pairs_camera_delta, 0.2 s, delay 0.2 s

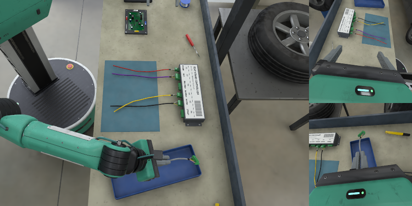R 35 182 793, 65 18 74, 23 88 -41, 4. L 34 -417 1042, -1 98 21, -100 1 -7, 110. Camera 937, 8 -45 -89

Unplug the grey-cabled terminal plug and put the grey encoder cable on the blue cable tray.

R: position x=+2 y=+6 z=-3 rotation rx=-0.7 ry=+0.0 rz=-0.1 grip=-4 | L: position x=+0 y=+0 z=+0 rotation rx=+0.0 ry=+0.1 rz=+0.0
